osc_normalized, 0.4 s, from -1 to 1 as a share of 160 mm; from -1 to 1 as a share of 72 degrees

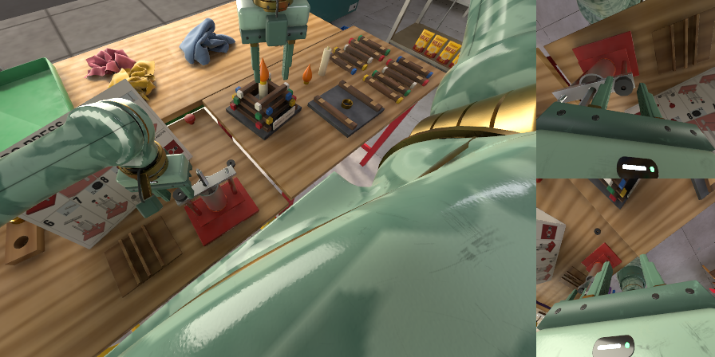R 402 -290 352, 1 0 -100, -49 -87 -1, 49. L 372 7 201, -1 0 -100, 54 84 0, 43. Base. Head -39 62. Camera 106 -41 612, 36 -29 -88, -63 -78 0

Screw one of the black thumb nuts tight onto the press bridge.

[0.000, 0.000, 0.000, 0.000, 0.000, 0.000, 0.11, -0.001, -0.001, -0.002, 0.006, -0.002, 0.620, 0.22, 0.000, 0.000, 0.000, 0.000, 0.000]
